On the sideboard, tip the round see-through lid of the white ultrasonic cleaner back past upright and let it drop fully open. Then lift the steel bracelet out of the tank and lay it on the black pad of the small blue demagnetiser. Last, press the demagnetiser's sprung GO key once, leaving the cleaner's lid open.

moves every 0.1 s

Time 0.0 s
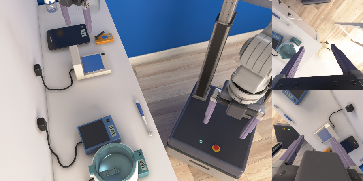C552 R449635429500600500412500548080e474573437 L554635327500600500588500452080e572573344

R501499500 L501499500500500500460
R501499499500500501500 L499499500500498501460
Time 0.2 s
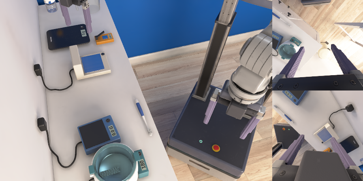C552 R449635429500600500412500548080e474573437 L554635327500600500588500452080e572573344

R500499498499500503500 L496499501500494502460
R499498497498500505500 L491499502499486505460
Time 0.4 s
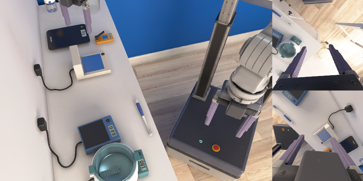C552 R449635429498600500412498548080e474573437 L552635327499600500590501456062e572573344

R497498496497499508500 L485498504499477507460
R496496495496499511500 L479497505500468510460
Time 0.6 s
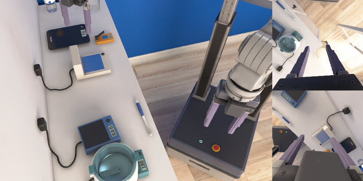C552 R448635428492600497412494548080e476573437 L549635328494600498596506472044e572573345

R495495493495499514500 L474496505501461513460
R495492492495499516500 L471495506502457515460
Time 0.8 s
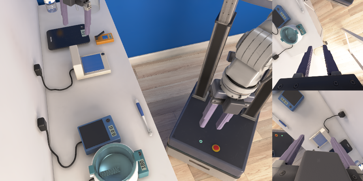C552 R447634426483598494413488547080e481573438 L544635329486599496599514499026e572573347

R494489491494499518500 L470493506504456516500
R494485491493499520500 L469492507506456517500
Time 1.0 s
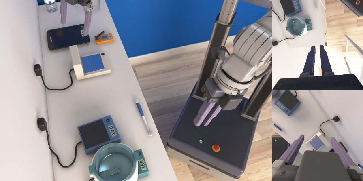C552 R446632425471595490414479547080e486573439 L538633330477597493593524528008e571573350

R495482491492499520500 L470490506508457517500
R496478491492499521500 L470489506510457518500
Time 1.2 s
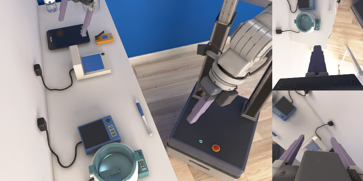C552 R445629423459590485418470548080e493573440 L532632331468594491578531554000e571573353

R497475491493499521500 L470487506512458518500
R499472491493499521500 L470486506514459519500
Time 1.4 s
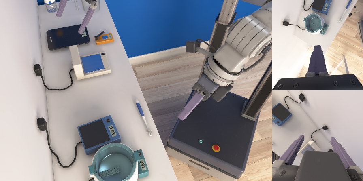C552 R444625421447583481422461549080e499573442 L526630333460591488556534576000e571573355

R501470492493499520500 L470485506515460519500
R503470494493499519500 L470484506517461520500
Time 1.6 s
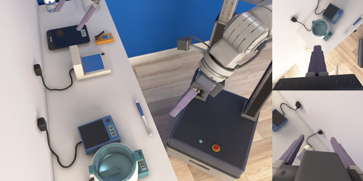C552 R444619420437574477427454551080e506573443 L520627334452587486529531591000e570573357

R504470495493499517500 L470483507519463520500
R505473496494499515500 L472482506519466520500
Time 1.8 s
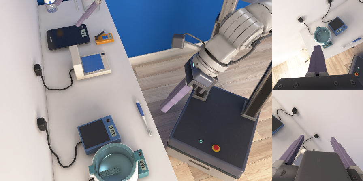C552 R445614419429566473432448552080e511573444 L514624335445582484503521598000e569573360

R505476497495499513500 L476483505517470518500
R505480498496499510500 L481486504514477514500
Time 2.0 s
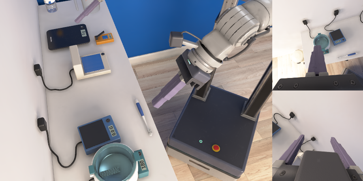C552 R446610419424559471436444553080e516573445 L509621336439577482482509598000e568573362

R504486498497499507500 L488490502510485510500
R502491499 L494494500506492506500
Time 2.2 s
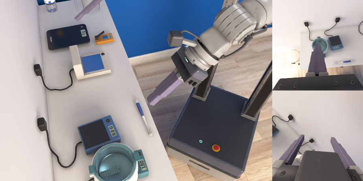C552 R446607418422555470438443554080e518573446 L507619337436575481473501596000e567573363

R501495499499500502500 L498497500
hold
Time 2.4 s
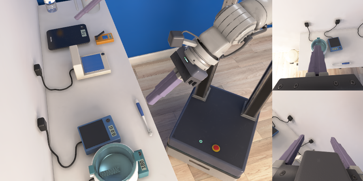C552 R446607418422554470439443554080e518573446 L506619337436574481471500596000e567573363

hold
hold
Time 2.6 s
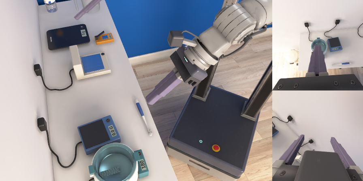C552 R446607418422554470439443555080e519573446 L506619337436574481472500596000e567573363

hold
hold
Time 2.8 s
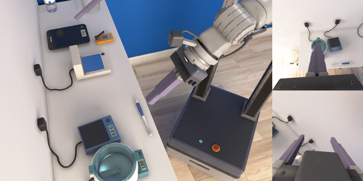C552 R446607418422554470439443555080e519573446 L506619337436574481472500596000e567573363

R502499499 L502499499
hold
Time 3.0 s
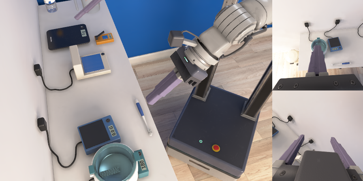C552 R446607418422554470439443555080e519573446 L506619337436574481472500596000e567573363

hold
hold
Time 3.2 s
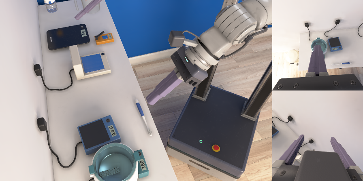C552 R446607418422554470439443555080e519573446 L507619337436574481472500596000e567573363

L501500500
R501501500 L501502500
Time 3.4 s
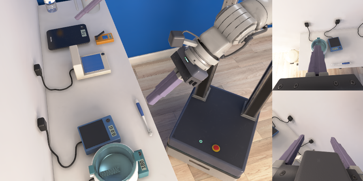C552 R446607418422554470439443555080e519573446 L507619337436574481472500596000e567573363

R501505500e500506500 L501505500e500506500
R501509500e500511500 L501510500e500511500
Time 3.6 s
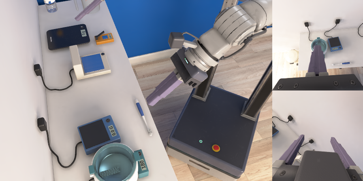C552 R446608418422554470439443555080e519574446 L507621337436574481472500596000e567574363

R500514500e500515500 L501514500e500515500
R500518500e500519500 L501518500e500519500
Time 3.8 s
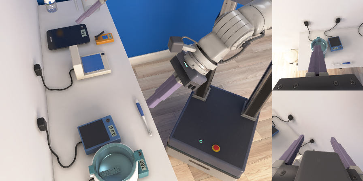C552 R446610418422554470439443555080e519576446 L507623337436574481472500596000e568576363

R501522499e499522500 L501522499e499522500
R501526499e499524499 L501526499e498524499
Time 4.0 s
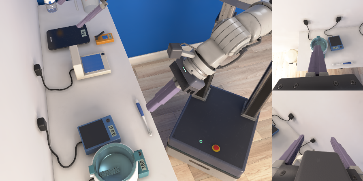C552 R446616418422554470439443555080e519580446 L507628337436574481472500596000e568580363

R501529500e498525499 L501530499e497525499
R501529500e498525499 L501530500e497525499
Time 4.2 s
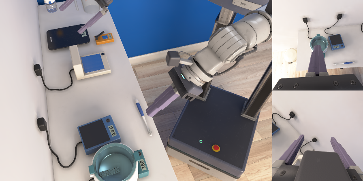C552 R446621418422555470438443554080e518585446 L507634337437575481472500596000e567585363

R501528500e499525499 L501529500e498525499
R501528500e499525499 L501528500e499525500
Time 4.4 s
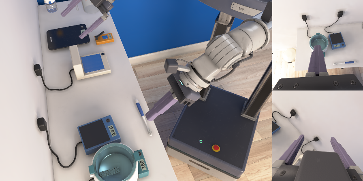C552 R446627418423556470438443554080e518590446 L507639337437575481472500596000e567590363

R501527500e499525500 L501527500e499525500
R501528500e499525500 L501528500e499525500
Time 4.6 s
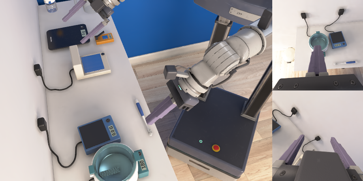C552 R446631418423556470438443554080e518595446 L507643337437575481472500596000e567595363

R501527499e499525499 L501528500e499525500
R501527499e499525499 L501528500e499525499
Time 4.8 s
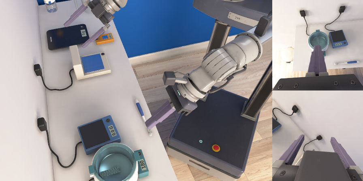C552 R446637418423556470438443554080e518600446 L507649337437575481472500596000e567600363

R501526500e500525500 L501528500e499525499
R501527500e499525500 L500528500e499525499
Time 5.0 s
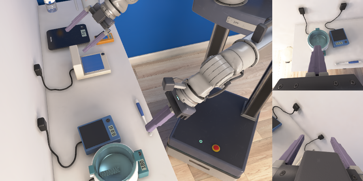C552 R446642418423556470438443554080e518605446 L507654337437575481472500596000e567605363

R501527500e499525500 L500528499e499525499
R501526499e500525500 L501527499e500525500
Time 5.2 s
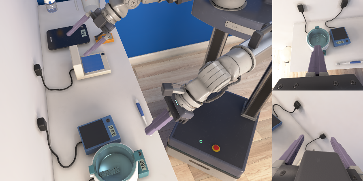C552 R446647418423556470438443554080e518610446 L507659337437576482472500596000e567610363

R501526500e500525500 L501527500e500525500
R501526500e500525500 L501527500e500525500
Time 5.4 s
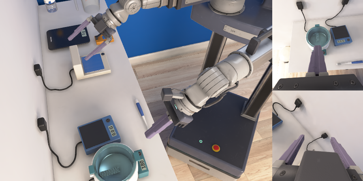C552 R446652418423556470438443554080e518615446 L507664337437575481472500596000e567615363

R500526500e499525500 L501527500e499525500
R500528500e499525499 L501529500e499525499
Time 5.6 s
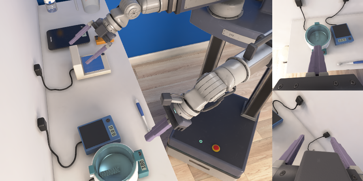C552 R446657418423556470438443554080e518620446 L507669337437575481472500596000e567620363

R501527500e499525500 L501528500e499525499
R501526500e500525500 L500527500e499525500
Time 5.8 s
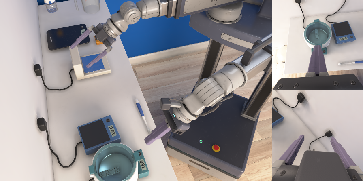C552 R446662418423556470438443554080e518625446 L507674337437575481472500596000e567625363

R501527500e500525500 L501528499e499525500
R501527499e499525499 L501528499e499525499
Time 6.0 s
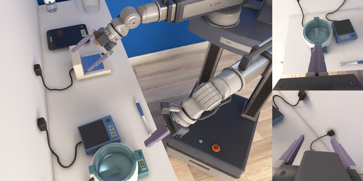C552 R446667418423556470438443554080e518630446 L507679337437575481472500596000e567630363

R501527499e499525499 L501528500e499525499
R501527499e499525500 L501528500e499525500
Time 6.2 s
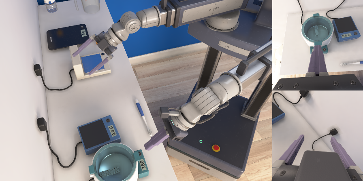C552 R446671418423556470438443554080e518635446 L507683337437575481472500596000e567635363

R500526500e499525500 L501527500e499525500
R500526500e500525500 L500527500e499525500
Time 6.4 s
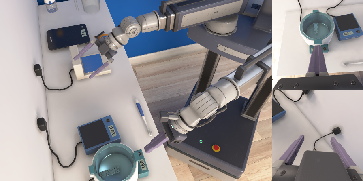C552 R446677418423556470438443554080e518640446 L507689337437575481472500596000e567640363

R501526500e500525500 L500526500e500525500
R501524500e501525500 L501525500e501525500
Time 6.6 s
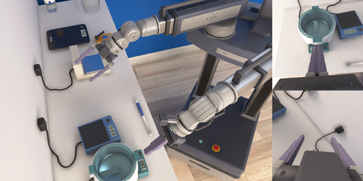C552 R446680418423556470438443554080e518645446 L507693337437575481472500596000e567645363

R501520500e502525501 L501521500e503525501
R501516500e502520501 L501517499e502520500
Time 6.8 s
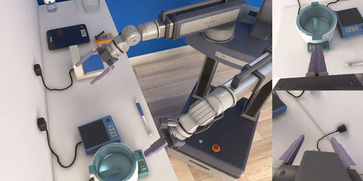C552 R446686418422554470439443554080e519650446 L507698337436574481472500596000e567650363

R501511500e501513500 L500511500e501513500
R500505500e500506500 L501505500e500506500
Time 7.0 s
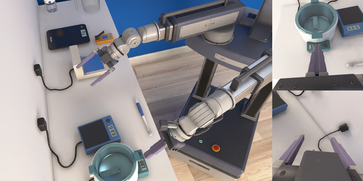C552 R446688418422554470439443555080e519653446 L507700337436574481472500596000e568653363

L501501500
hold
